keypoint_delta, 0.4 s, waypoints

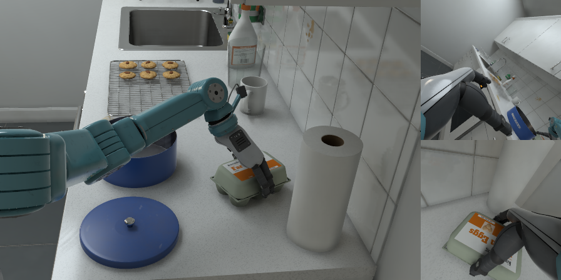R 131 655 923, 22 92 32, 57 15 -81, 96, tips 16 -13 122, 22 106 123, 4 103 125. L -633 565 908, 99 -3 11, 11 -3 -99, 96, tips 15 12 123, 21 -106 124, 4 -106 125. Camera 1612, 3 52 85, 100 -5 0

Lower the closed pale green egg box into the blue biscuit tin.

R500477500505501492495498506t499508502i499490503m500491501
